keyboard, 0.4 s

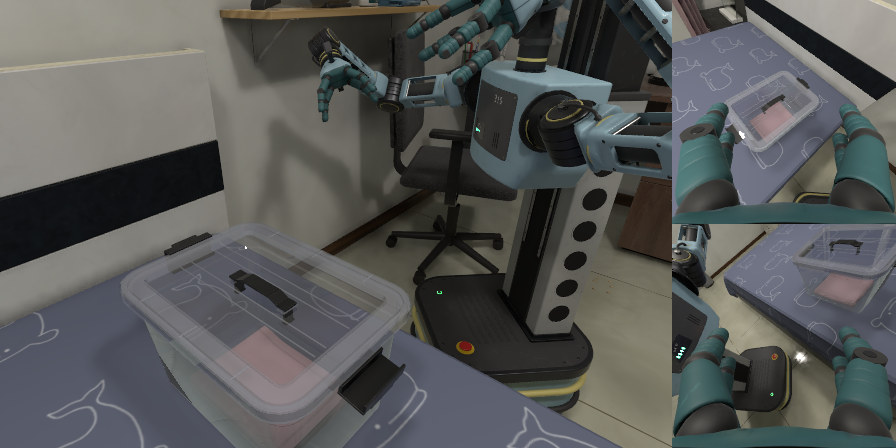R 29 229 1055, 28 52 -81, -94 34 -10, 112, tips 19 -66 131, 19 66 131, -19 66 131, -19 -66 131. L 130 63 587, -81 58 -7, -14 -8 99, 112, tips 19 66 131, 19 -66 131, -19 -66 131, -19 66 131. Camera 833, 0 47 88, 100 0 0

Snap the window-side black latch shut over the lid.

R> a6 f7 s12 i1 j3 x16 thumb 0 7 2 index 0 -11 3 middle 0 -11 3 ring 0 11 3 L> a15 f12 s11 k4 e4 j1 x16 thumb 0 -7 2 index 0 11 3 middle 0 11 3 ring 0 -11 3
